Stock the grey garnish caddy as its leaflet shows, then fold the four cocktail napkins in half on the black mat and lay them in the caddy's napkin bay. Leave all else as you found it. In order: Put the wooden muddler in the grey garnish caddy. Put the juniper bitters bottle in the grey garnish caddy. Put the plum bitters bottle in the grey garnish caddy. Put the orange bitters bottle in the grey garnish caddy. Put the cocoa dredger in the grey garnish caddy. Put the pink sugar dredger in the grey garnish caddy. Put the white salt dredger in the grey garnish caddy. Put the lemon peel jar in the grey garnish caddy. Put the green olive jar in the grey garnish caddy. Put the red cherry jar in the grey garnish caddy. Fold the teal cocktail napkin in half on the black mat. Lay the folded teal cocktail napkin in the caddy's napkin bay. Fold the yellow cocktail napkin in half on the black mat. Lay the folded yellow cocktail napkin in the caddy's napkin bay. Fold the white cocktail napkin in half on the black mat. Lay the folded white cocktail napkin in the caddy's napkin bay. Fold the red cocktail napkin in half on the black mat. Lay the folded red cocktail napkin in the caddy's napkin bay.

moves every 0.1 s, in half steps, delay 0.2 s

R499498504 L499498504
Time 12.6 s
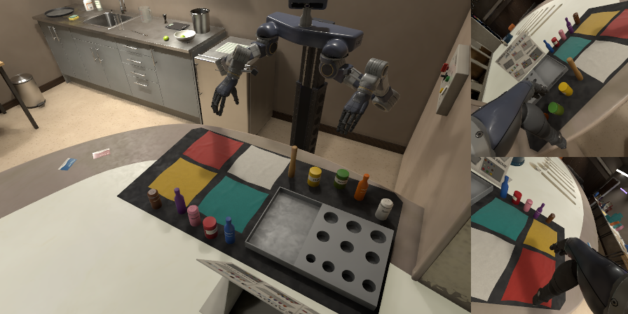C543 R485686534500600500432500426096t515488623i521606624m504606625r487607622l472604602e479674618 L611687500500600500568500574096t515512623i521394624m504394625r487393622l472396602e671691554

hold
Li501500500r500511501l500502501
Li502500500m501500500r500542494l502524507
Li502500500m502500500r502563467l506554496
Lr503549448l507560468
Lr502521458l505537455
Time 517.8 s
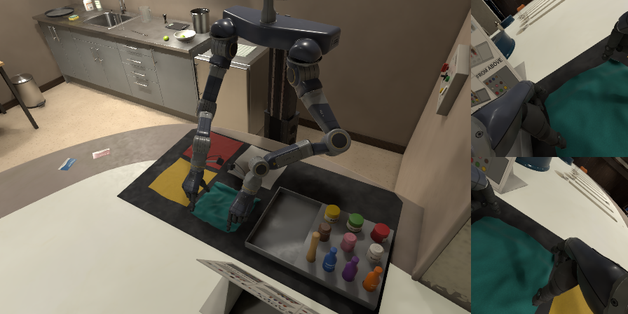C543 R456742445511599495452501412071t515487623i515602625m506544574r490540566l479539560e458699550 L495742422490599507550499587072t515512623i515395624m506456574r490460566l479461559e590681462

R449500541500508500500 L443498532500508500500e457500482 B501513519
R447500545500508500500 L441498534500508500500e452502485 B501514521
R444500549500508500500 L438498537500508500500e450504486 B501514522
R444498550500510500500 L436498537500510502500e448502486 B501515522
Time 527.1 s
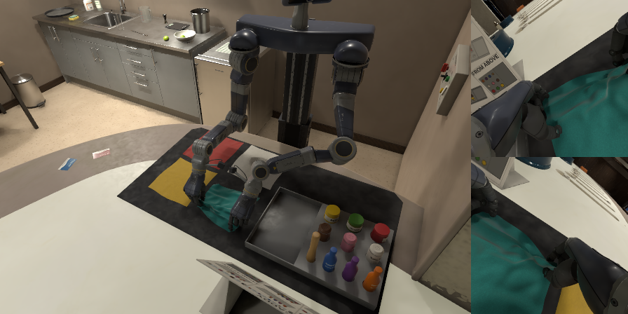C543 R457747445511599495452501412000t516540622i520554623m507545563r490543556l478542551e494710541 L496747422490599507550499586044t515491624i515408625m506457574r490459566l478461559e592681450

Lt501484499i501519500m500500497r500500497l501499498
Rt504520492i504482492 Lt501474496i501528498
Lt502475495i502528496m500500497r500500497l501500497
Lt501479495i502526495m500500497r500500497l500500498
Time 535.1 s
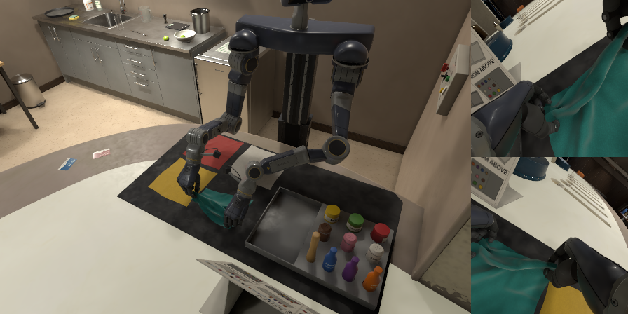C543 R454729440510599493452499412000t514540623i517553623m507545563r490543556l478542551e487708535 L490746421490599507550499586022t515479624i515427625m506457574r490460566l478461559e586680450

L504502503r500500501
Li499497501
hold
hold
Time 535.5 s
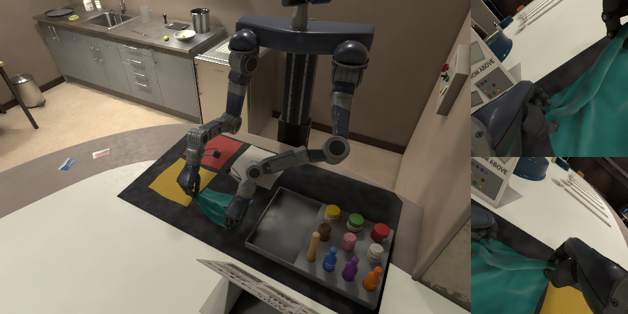C543 R454729440510599493452499412000t514540623i517553623m507545563r490543556l478542551e487708535 L490746421490599507550499586023t515480624i515428625m506457574r490460566l479461559e586680450

L502504500i500497500
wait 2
Li500496501
hold
Li499495501
hold
Lt500496500i499503500
Li500505500
Lt500496500i500505500
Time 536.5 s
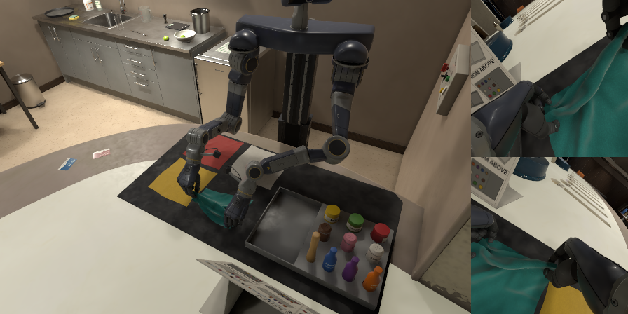C543 R454729440510599493452498412000t514540623i517553623m507545563r490543556l478542551e487708535 L490746421490599507550499586023t515480624i515428625m506457575r490460566l479461559e586680450

Lt500497500i500505500
Lt500497501i500506500
Lt500497501
Lt500496500i500502499
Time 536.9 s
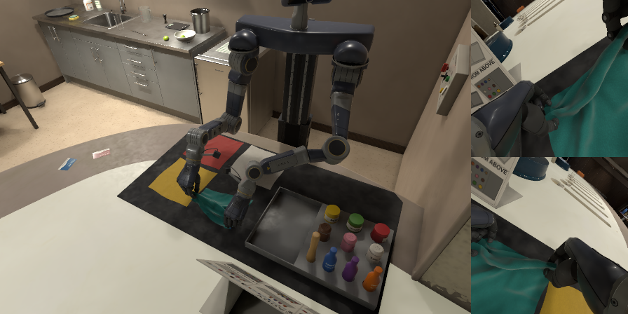C543 R454729440510599493452499412000t514540623i517553623m507545563r490543556l478542551e487708535 L490746421490599507550499586017t515475624i515431626m506457575r490460566l479461559e586680450

Lt500494499
hold
Lt500496500i501501500
hold
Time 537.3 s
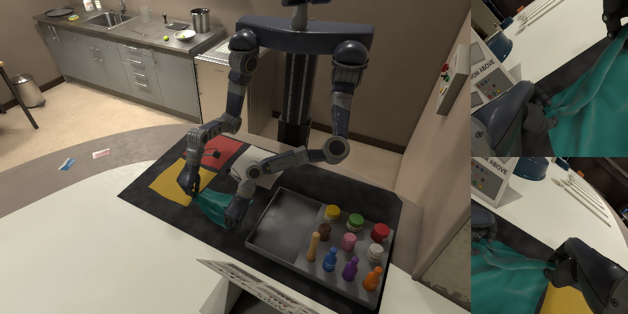C543 R454729440510599493452499412000t514540623i517553623m507545563r490543556l478542551e487708535 L490746421490599507550499586013t515471624i515431625m506456575r490460566l479461559e586680450

Lt500497500i500501500
Lt500496500i500501500
hold
Lt500497500
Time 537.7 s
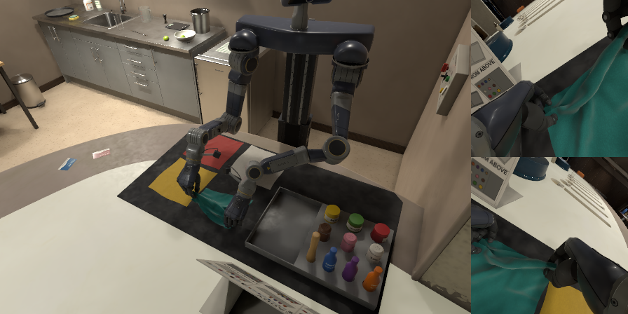C543 R454729440510599493452499412000t514540623i517553623m507545563r490543556l478542551e487708535 L490746421490599507550499586008t515466624i515430626m506456575r490460566l479461559e586680450

L503506505t500496500
hold
Lt500496500
L504504503t500496500
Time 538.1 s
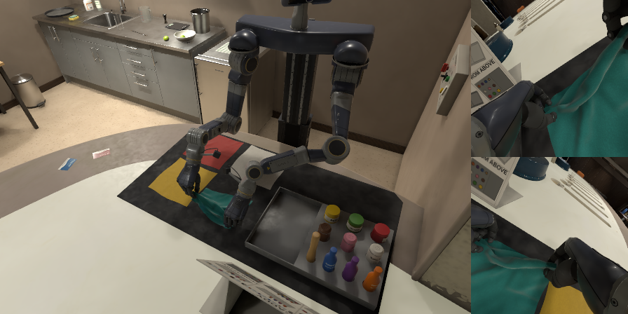C543 R454729440510599493452499412000t514540623i517553623m507545563r490543556l478542551e487708535 L490746421490599507550499586004t516462624i515430626m506456575r490460566l479461559e586680450

Lt499496500
Lt499495500
Lt500495500
hold
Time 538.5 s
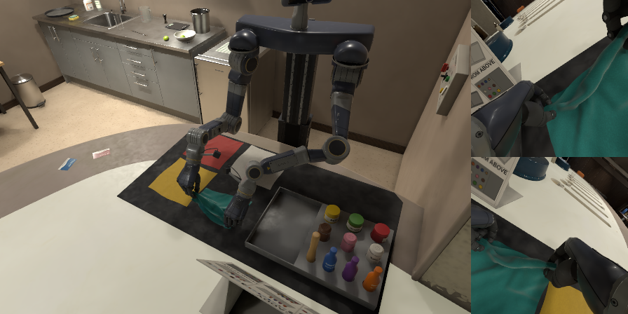C543 R454729440510599493452499412000t514540623i517553623m507545563r490543556l478542551e487708535 L490746421490599507550499586000t515458625i515430626m506456575r490460566l479461559e586680450

Lt500496498i500506499m500500499
Lt501487495i502515497m500500497r500500498l500500498
Lt502482493i503521495r500500497
L503504505t501485494i502519494m500500497r500500497l501500497
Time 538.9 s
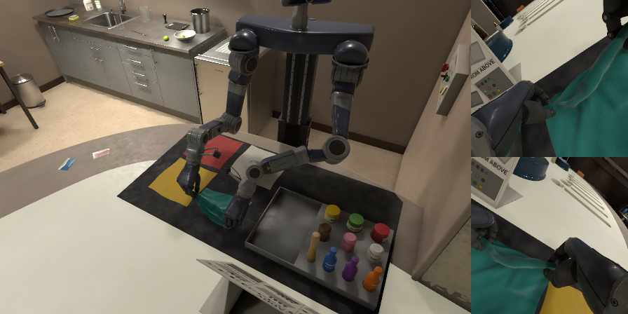C543 R454729440510599493452499412000t514540623i517553623m507545563r490543556l478542551e487708535 L490746421490599507550499586000t516451623i515433625m507456573r490460566l479461559e586680450

Lm500500497r500500497
Lm500500497r500500497l501500498
Lm500500497r500500497l500500498
Lm500500497r500500497l500500498
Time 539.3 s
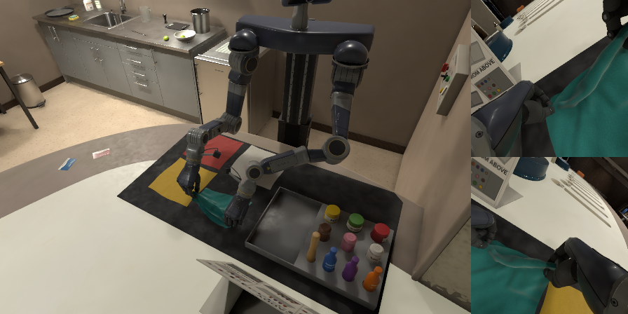C543 R454729440510599493452498412000t514540623i517553623m507545563r490543556l478542551e487708535 L490746421490599507550499586000t515450623i515435625m507456570r490460562l480461556e586680450

L504506503m500500497l500500498
Lm500500497r500499497l500499498
L504504503m500500497
Lm500500497l500499499
Lr499499499l500499499
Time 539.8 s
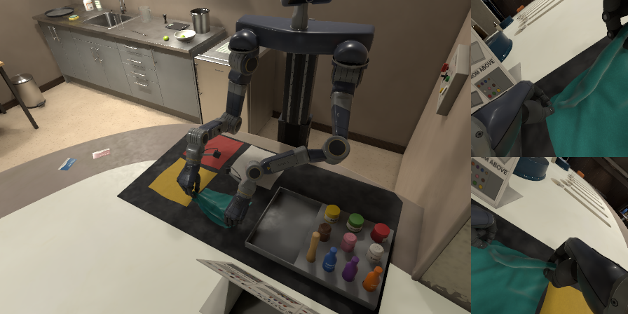C543 R454729440510599493452499412000t514540623i517553623m507545563r490543556l478542551e487708535 L490746421490599507550499586000t515450623i515435625m507456566r490460558l479460553e586680450

Lm500499498
Lr500499499l500499499
Lr500498499
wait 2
R502496500 L504502503
R500494498 L504498503
R500492498 L502492500
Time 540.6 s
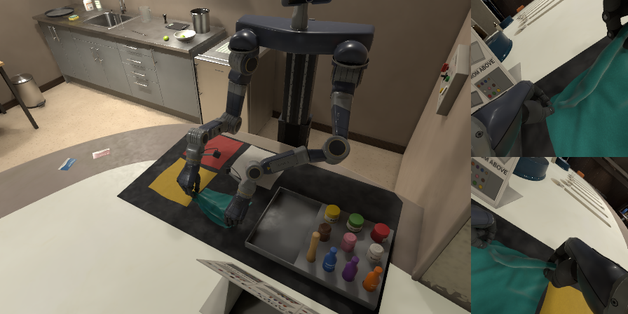C543 R454729440510599493452499412000t514540623i517553623m507545563r490543556l478542551e487708535 L490746421490599507550499586000t515450623i515435625m507454563r490457556l478458551e586680450

R499490496 L502488500
R499486496 L502484500
R499486496 L502480500
R499486496 L504480499502502500500
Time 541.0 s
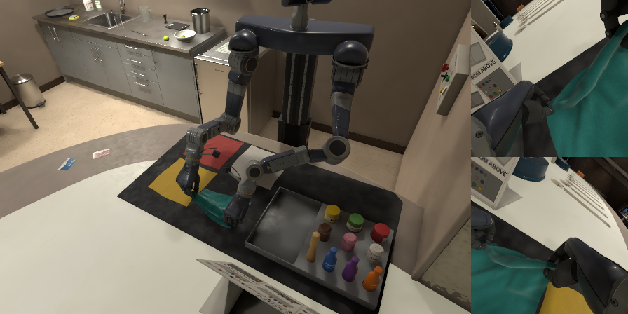C543 R453727439510599493452499412000t514540623i517553623m507545563r490543556l478542551e485707533 L490744421490599507550499586000t515450623i515435625m507454563r490457556l478458551e587679450

R499486496 L504480499
R499486496 L503478496500500500500
R499488494 L503474496
R499486494 L505470497498500502500
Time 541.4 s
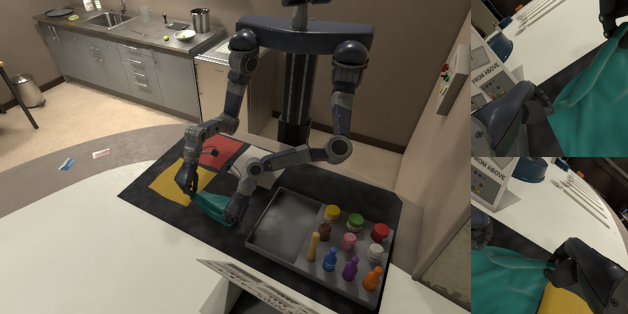C543 R452725438510599493452499412000t514540623i517553623m507545563r490543556l478542551e484707532 L491741420490599508551498586000t515450623i515435625m507454563r490457556l478458551e588679449

R499486496 L505470495
R499486496 L505470495498500502500e502484488
R499486496 L503468494
R499486496 L503468494498500502500
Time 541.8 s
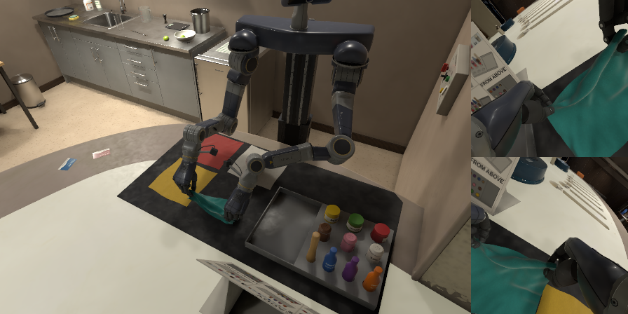C543 R452722437510599493452499412000t514540623i517553623m507545563r490543556l478542551e482706530 L491735419490599507551499586000t515450623i515435625m507454563r490457556l478458551e589677447

R497486495 L503470493
R497486495 L501468492
R499486496 L500466492
R499486494 L500466492
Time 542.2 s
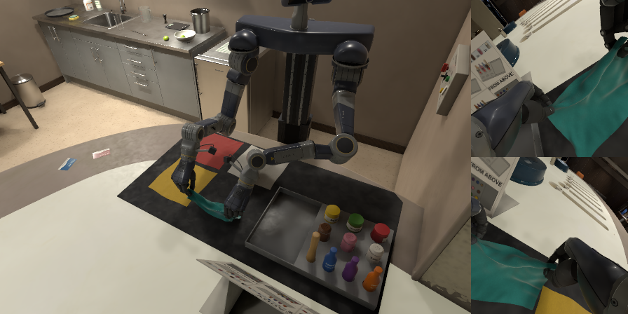C543 R451719435510599493452499412000t514540623i517553623m507545563r490543556l478542551e481705528 L491728417489599505551501586000t515450623i515435625m507454563r490457556l478458551e590674445

R499486496 L498466491
R499488496498500500500 L498468489
R499488496 L500472490
R501488496 L499476494
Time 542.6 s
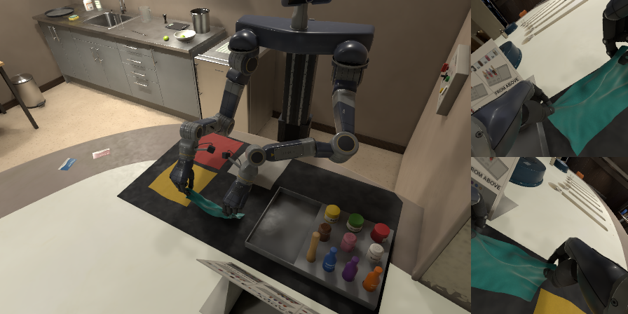C543 R450717434510599493452499412000t514540623i517553623m507545563r490543556l478542551e479703526 L490721415489599506551501586000t515450623i515435625m507454563r490457556l478458551e589671444

R500490498 L499478496
R500494500 L501484496
R502496500 L501488496
R502496500 Le497490495
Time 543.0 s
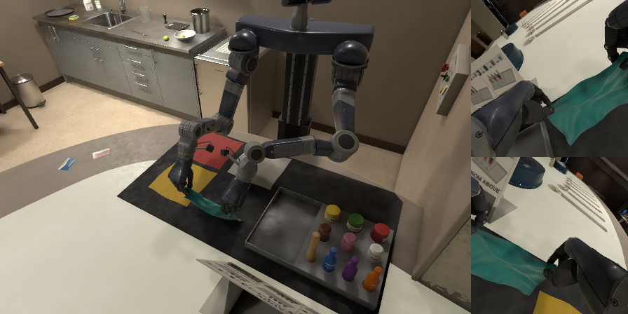C543 R449715433510599492452498412000t514540623i517553623m507545563r490543556l478542551e478703525 L490716413489599506551501586000t515450623i515435625m507454563r490457556l478458551e588668443

hold
hold
hold
hold
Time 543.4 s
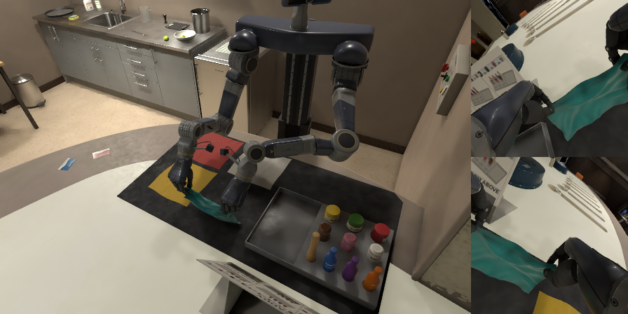C543 R449714432510599492452498412000t514540623i517553623m507545563r490543556l478542551e477703524 L490715412489599506551501586000t515450623i515435625m507454563r490457556l478458551e588667442

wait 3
R502496500 L502496500
R500492500 L502492500498500500500
R500488498 L500488498
R500486498 L500486498
R498486498 L501484496
R499486496 L499482496
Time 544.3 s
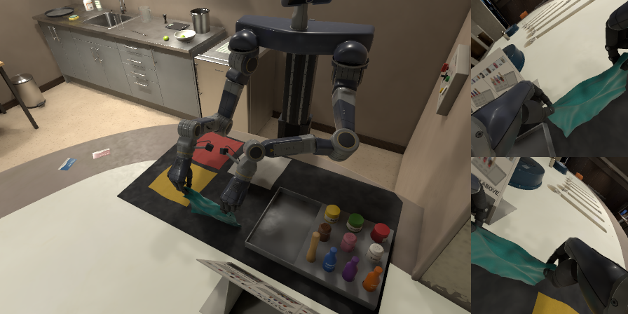C543 R449713432510599492452498412000t514540623i517553623m507545563r490543556l478542551e477702523 L489713412489599505551502586000t515450623i515435625m507454563r490457556l478458551e588667442

R499486496 L499484496
R500488498 L500488498
R500492500 L502490500
R500494500 L502492500
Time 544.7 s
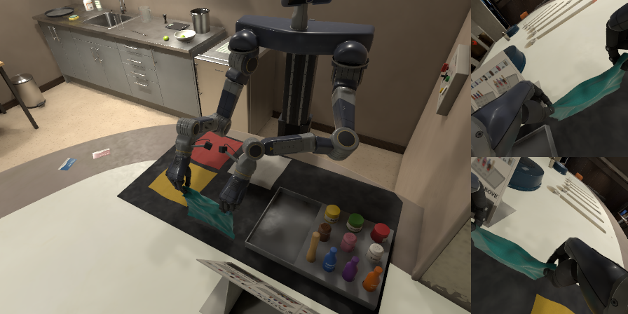C543 R448710431510599492452498412000t514540623i517553623m507545563r490543556l478542551e475700521 L489710410489599505551502586000t515450623i515435625m507454563r490457556l478458551e587665441

L502496500498500500500
hold
hold
hold
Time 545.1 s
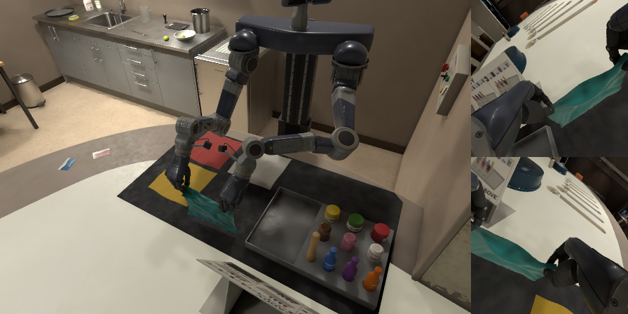C543 R448709430510599492452498412000t514540623i517553623m507545563r490543556l478542551e475700521 L489709410489599504551502586000t515450623i515435625m507454563r490457556l478458551e587664441

hold
hold
hold
hold
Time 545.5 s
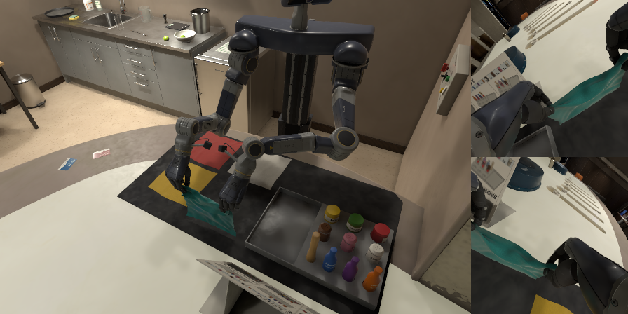C543 R448709430510599492452498412000t514540623i517553623m507545563r490543556l478542551e475700521 L489709410489599504551502586000t515450623i515435625m507454563r490457556l478458551e587664441

hold
hold
hold
hold
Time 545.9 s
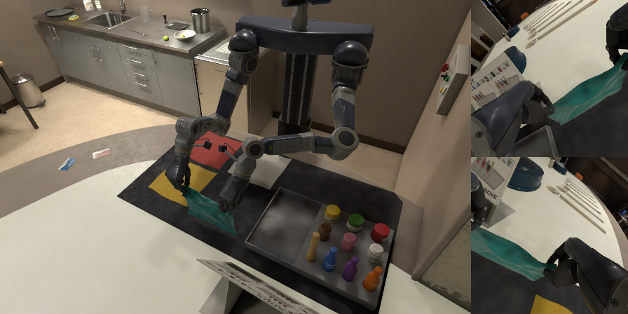C543 R448709430510599492452498412000t514540623i517553623m507545563r490543556l478542551e475700521 L489709410489599504551502586000t515450623i515435625m507454563r490457556l478458551e587664441

hold
hold
hold
R505500507 L505502507
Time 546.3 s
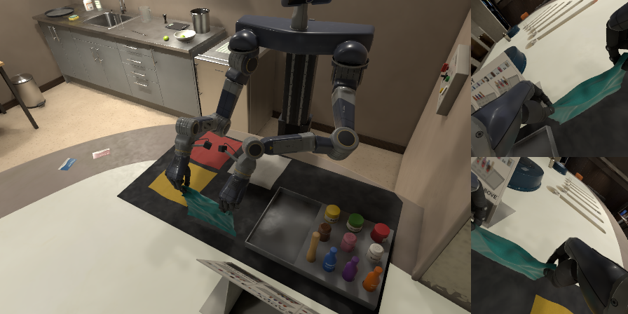C543 R448709430510599492452498412000t514540623i517553623m507545563r490543556l478542551e475700521 L489709410489599504551502586000t515450623i515435625m507454563r490457556l478458551e587664441

R508504512500500502500 L508506512
R511510516 L511510516500498502500
R513514519 L513512519502498502500
R514516521 L514516521
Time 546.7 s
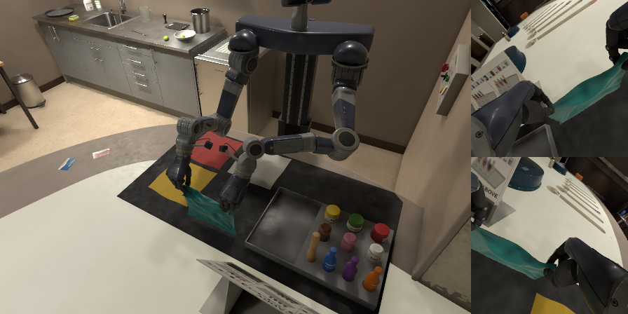C543 R449710432509599492452497412000t514540623i517553623m507545563r490543556l478542551e475701522 L489711412489599504551502586000t515450623i515435625m507454563r490457556l478458551e587665441

R516518525 L514520523
R516520525502498500500 L514520525e513510505
R514520525 L516520525e514510503
R514520525 L516520523
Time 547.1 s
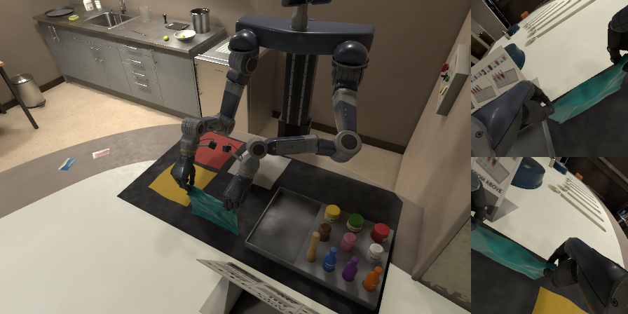C543 R452714436509599492452498412000t514540623i517553623m507545563r490543556l478542551e479704526 L492715416488599505550502587000t515450623i515435625m507454563r490457556l478458551e590669442

R516522523 L516520525
R516520523 L514520525
R516520525 L514522525
R514520525 L516520525
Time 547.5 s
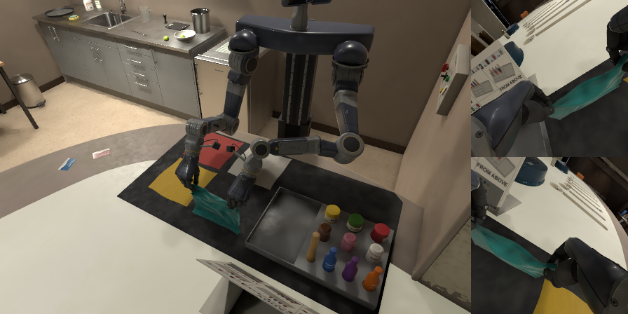C543 R454719441509599493453498412000t514540623i517553623m507545563r490543556l478542551e484707531 L495719421488599505550502587000t515450623i515435625m507454563r490457556l478458551e594672443

R514520523 L516520523
R514522523 L514522523
R514524523 L514524523
R514524523 L514522523e511510508
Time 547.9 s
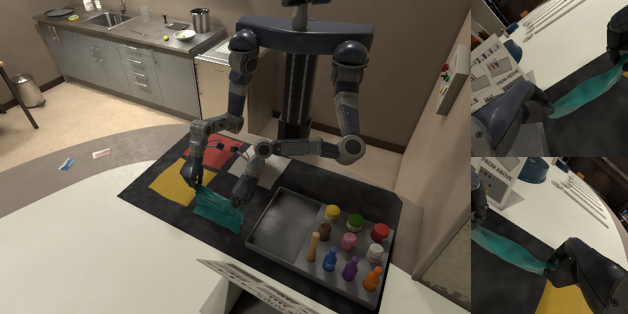C543 R458725447509599493453498412000t514540623i517553623m507545563r490543556l478542551e491710538 L498725427488599505550502587000t515450623i515435625m507454563r490457556l478458551e597677446

R514522523 L512522523e511508506
R512522523 L512522523
R512524523 L514524523
R512524523 L514524523
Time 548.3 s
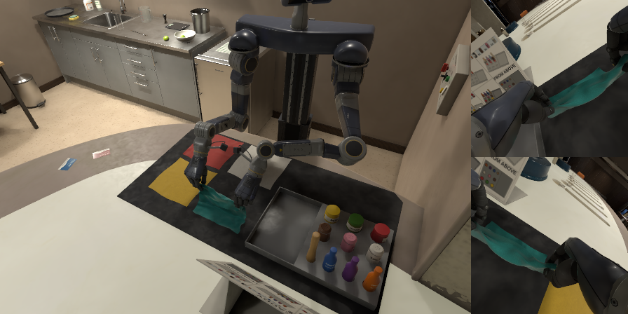C543 R460729451509599493453498412000t514540623i517553623m507545563r490543556l478542551e496710542 L500729431488599505550502587000t515450623i515435625m507454563r490457556l478458551e599679447

R514524523 L512524523
R514522523 L512524523
R512524521 L512524521
R509526516 L509526516
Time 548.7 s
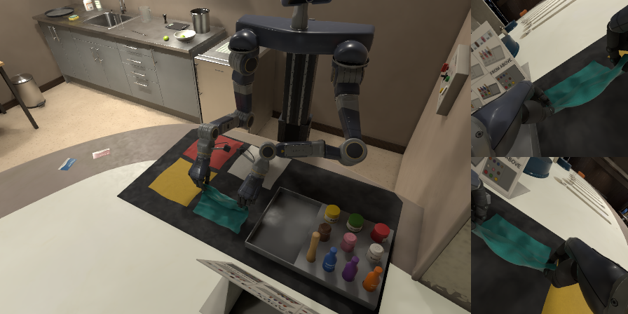C543 R462735455509599493453498412000t514540623i517553623m507545563r490543556l478542551e502711547 L503735435488599505550502587000t515450623i515435625m507454563r490457556l478458551e601683450

R504528509 L506528509
R498526498 L501526496e498502502
R494522489 L494522489
R492516486 L492516486
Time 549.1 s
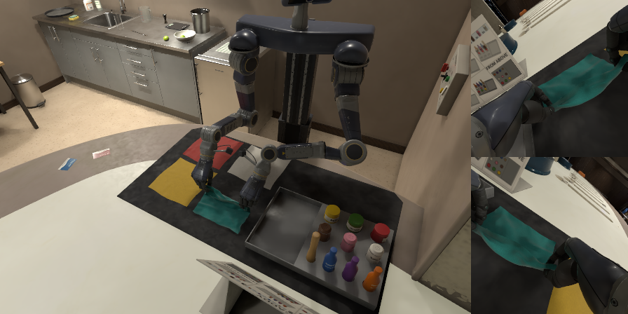C543 R464741458509599493453498412000t514540623i517553623m507545563r490543556l478542551e507711550 L504741438488599505550502587000t515450623i515435625m507454563r490457556l478458551e603686453

R492510486 L492510486
R496506491 L494504491
R497502493 L497502493
hold
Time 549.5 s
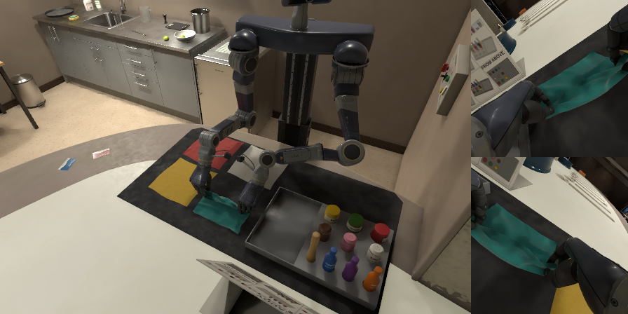C543 R462744454509599493453498412000t514540623i517553623m507545563r490543556l478542551e504711549 L502744434488599505550502586000t515450623i515435625m507454563r490457556l478458551e601685452

hold
hold
R502502500502502498500 L500500500502500498500
R500506500507502497500 L500502500507500497500
R500508500509500494500 L500502500511500494500
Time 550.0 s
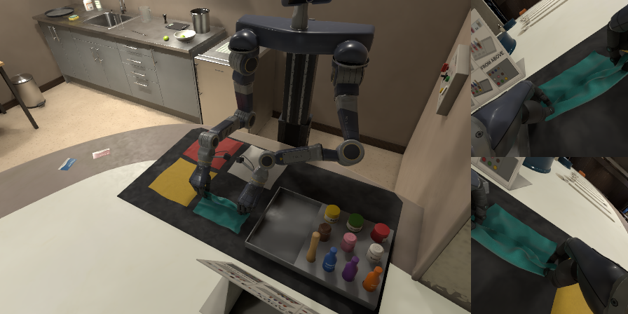C543 R462745454509599493453498412000t514540623i517553623m507545563r490543556l478542551e504711548 L502745434488599505550501586000t515450623i515435625m507454563r490457556l478458551e601685452

R500508500511500494500 L500502500512500492500
R500508500513500494500 L500502500511500494500
R500504500514500492500 L500502498511500494500
R500502502509500494500 L500502500509500496500
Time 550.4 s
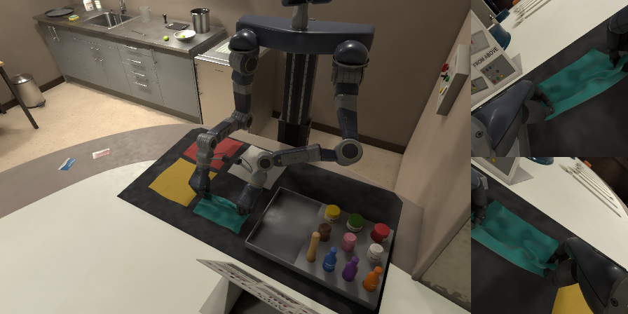C543 R461746454514599502452508413000t514540623i517553623m507545563r490543556l478542551e499711544 L502745433493599514550491586000t515450623i515435625m507454563r490457556l478458551e598683451

R502502502 L500500500505500497500
hold
L502502502
hold
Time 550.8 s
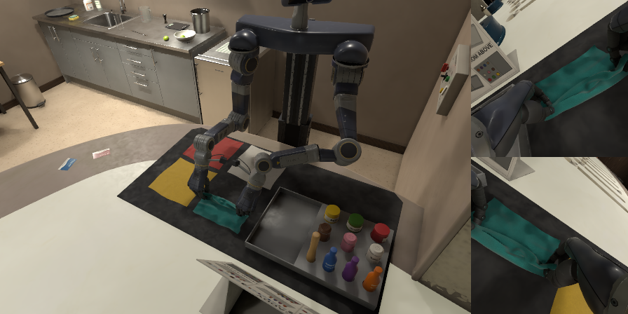C543 R461746453517598506452513413000t514540623i517553623m507545563r490543556l478542551e496711542 L502746433496598518550486586000t515450623i515435625m507454563r490457556l478458551e596683450

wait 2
Rt503516495i502487495r500500501 Lt501493497i502512497m500501500r500500501l500500501
Rt501490504i499512504m500499505r501498503l501499503 Lt499520504i500492502m500502503r500501502l501502502
Rt501463504i497542503m500499509r500499505l501497505 Lt498548503i499470501m500502508r500501505l500501504
Rt502452500i497547500m500499506r500499505l500499504 Lt500555500i499461499m499501509r500502505l500501505
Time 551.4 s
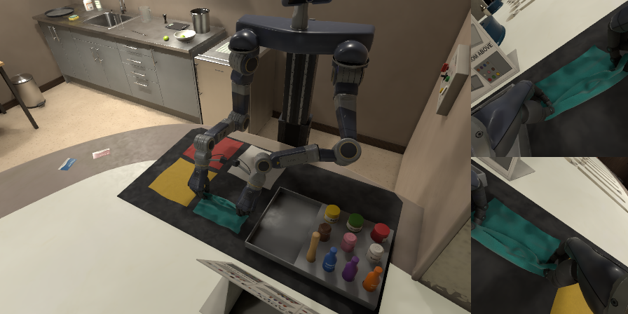C543 R461746454517598506452513413000t514540623i517553624m507545563r490543556l478542551e496711542 L502746433496598518550486586000t516450623i515435625m507455563r490457556l478458551e596683450

Rt500458495i499552494l500499502 Lt500543496i500459496l500501504
Rt500479495i502547488m500500502r500500502l500500502 L499506494t501522496i502465492m500500504r500500502l500500502
Ri503535486m500500504r500500502 Li502476491r500500502l501500502
R497506495i503523489r500500502l501500502 Li501485493r500500502
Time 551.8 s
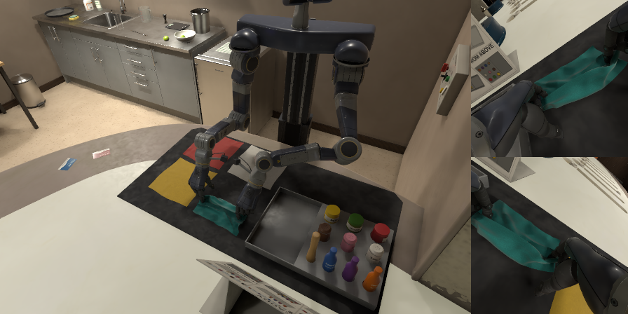C543 R462745455516599505452512413056t516495625i514589628m507544570r490541562l478539556e497711543 L502745434495598518550487586058t515504625i515404626m506457572r490459562l478460556e596682450

Rr500500502l501500502 Li500495497r500500502
Ri500505497r500500502 Li500502501r500500502l500500501
Ri498489506l500500501 Li500508504
R503498505i498483509r500499501 Li499511505r500501501l500501501
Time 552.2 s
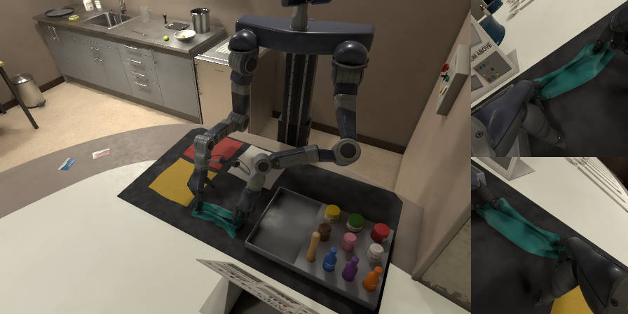C543 R461747453517598506453513413082t515487623i518624614m507544574r490541564l479539559e497711542 L502746433496598518550486586078t515512623i516382617m506457574r490459564l479460558e596683450

Ri499485507 L502500502i499509504
Ri499489505 Li499507503
Ri499490504 Li499507503
Ri499490504
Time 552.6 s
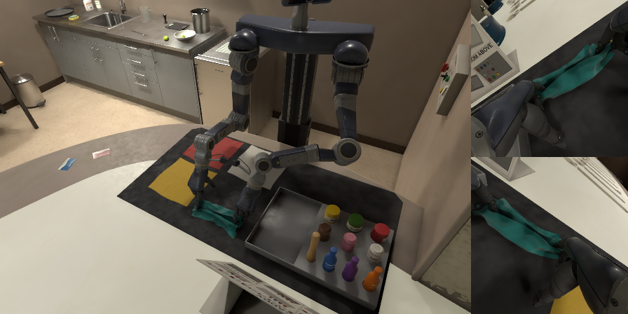C543 R461746453516599505452512413076t515487623i516612621m507544574r490540566l478539559e497711543 L502746433496598518550487586074t515512623i516390622m506457574r490460566l478461560e596683450

Ri499491503 Li500507502
Ri499491503
hold
Ri500491503 Li499505501
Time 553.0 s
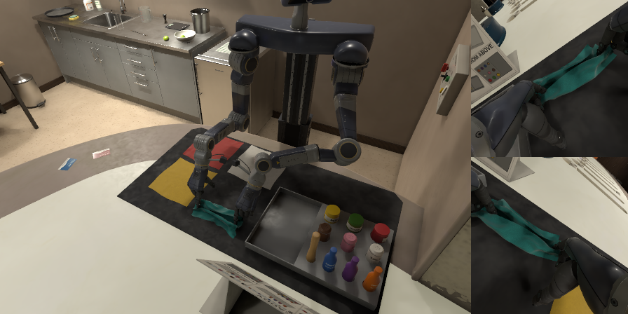C543 R461746453516599505452512413073t515487623i515608623m507544574r490540566l478539559e497711543 L502745433496598517550487586073t515512623i515393623m506457574r490460566l478461560e596683450

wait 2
Li500506502
L504504503i500508502
Li500510503
Ri500494502 Li500511503
Li500511503
Li500511503
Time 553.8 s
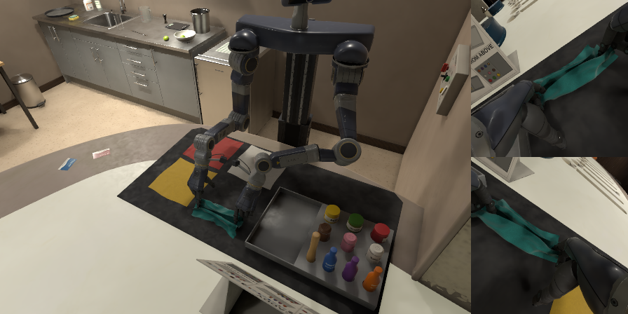C543 R461746453516599504452511413072t515487623i515605624m507544574r490540566l478539559e497711543 L501745433495598517550488586070t515512623i515398624m506457574r490460566l478461560e596683450

L503504507i500511502
Li500510502
Ri500495502
L505504507
hold
L503504505
Ri500496501
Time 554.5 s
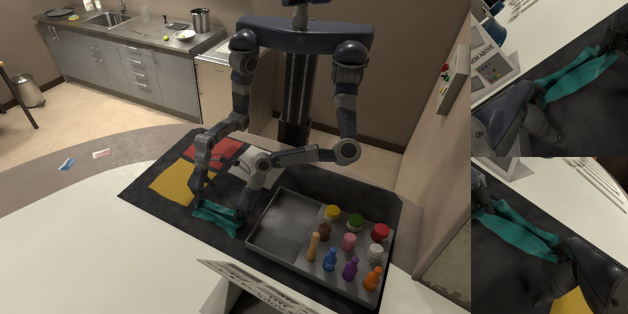C543 R461746453516599504452511413072t515487623i515605624m507544574r490540566l478539559e497711543 L502745433495598517550488586068t515512623i515402626m506457574r490460566l478461560e596683450

hold
Li501507501
Ri500497501
Ri500498501
L503502507
Ri500498500 L503504507
Ri500498500
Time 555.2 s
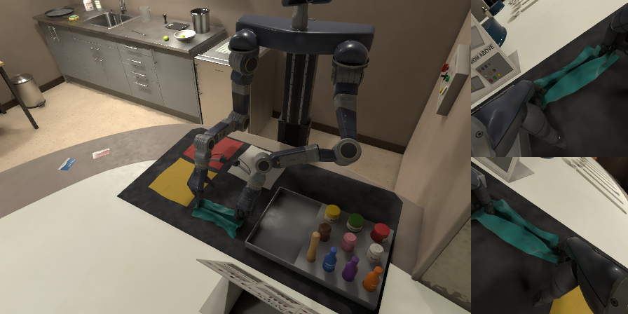C543 R461746453516599504452511413072t515487623i515604624m507544574r490540566l478539559e497711543 L502745433495598517550488586067t515512623i516403626m506457574r490460566l478461560e596682450

hold
hold
Ri500496502
hold
